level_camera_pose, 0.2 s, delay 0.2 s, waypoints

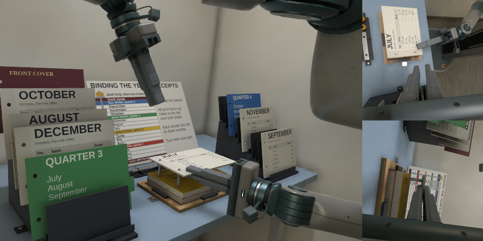R 56 297 750, -83 1 56, -1 -100 0, 4. L -50 115 732, 44 90 -7, 64 -36 -68, 14. Base. Camera 383, 2 21 98, 100 -10 0
R514574438417501556499400500004 L488529433544590493564464432014 B500500500

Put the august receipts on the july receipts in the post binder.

R514575438416500555500400500000 L469526428537593493565469430014
